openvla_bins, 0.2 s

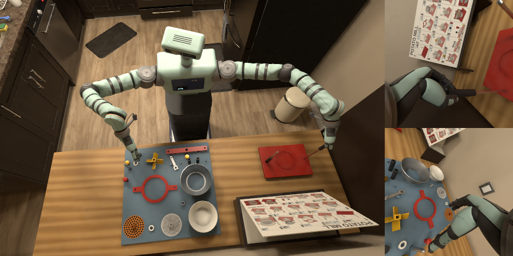R -281 109 971, -13 46 88, 49 80 -34, 81, tips 13 -10 103, 18 89 104, 3 90 105. L 656 79 993, 43 47 77, 19 -88 43, 11, tips 13 -26 104, 18 -50 105, 4 -50 105. Base. Camera 1207, -1 -43 -90

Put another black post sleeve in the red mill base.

128 128 128 128 128 128 255 128 128 128 128 128 128 128 128 128 128 130 131 128 128 128 0 128 128 128 128 128 128 128 128 128 128 128 128
